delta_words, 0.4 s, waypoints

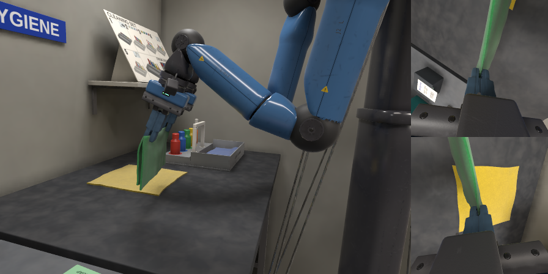R -114 113 837, -37 93 3, -93 -37 7, 4. L -126 111 652, -37 93 3, 92 38 -6, 4. Base. Camera 312, 1 17 99, 100 -4 0

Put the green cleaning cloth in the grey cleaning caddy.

R right 0 tipaway 0 close 4 L right 0 tipaway 0 close 4 B499494495
